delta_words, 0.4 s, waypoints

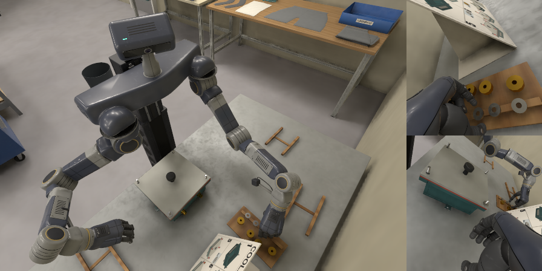R -335 775 209, 0 100 0, 85 1 53, 40, tips 15 19 124, 21 74 126, 4 74 125, -13 75 122, -28 76 109. L 191 889 259, 0 100 0, 47 0 88, 20, tips 15 -22 124, 16 -72 126, 6 -44 74, -10 -40 66, -21 -39 60. Base. Camera 916, -4 76 65, 100 5 0

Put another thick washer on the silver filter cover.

R right 0 open 1t500500500i500499500m500500500r500500500l500500500 L down 2 close 5t500495500i499505500m500500500r500500500l500500500 B500500500
